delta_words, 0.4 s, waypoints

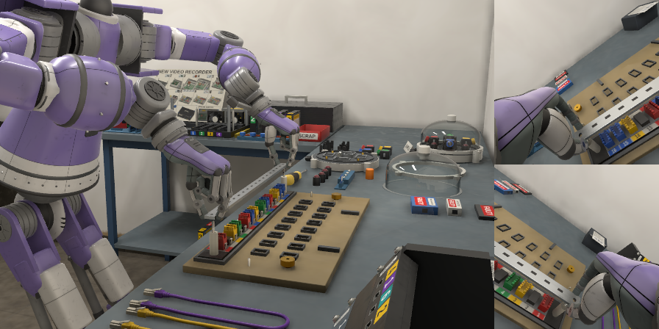R -61 283 920, 6 100 -2, 94 -6 -34, 7, tips 15 31 124, 15 60 126, 6 46 63, -11 43 56. L 92 283 1345, 6 100 -2, -94 6 33, 7, tips 17 -31 124, 20 -60 126, 7 -45 63, -11 -43 56. Base. Camera 384, 0 21 98, 100 0 0

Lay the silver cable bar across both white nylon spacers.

R down 4 tipaway 0 close 7t503521492i504478491m500499501r500500500 L down 4 tipaway 0 close 7t504478492i500521491m500500500r500500500 B499500500
